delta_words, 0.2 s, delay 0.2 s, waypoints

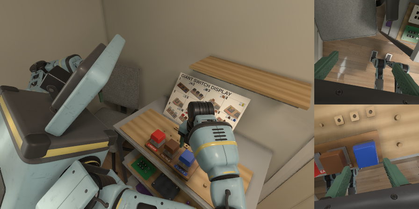R 159 512 371, 1 100 0, 74 -1 -68, 65. L -362 536 772, 0 100 0, 74 0 -67, 110. Base. Camera 658, 3 60 80, 100 -5 0

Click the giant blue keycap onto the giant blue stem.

R left 54 up 55 near 59 tipaway 0 open 44 L right 0 B500500500
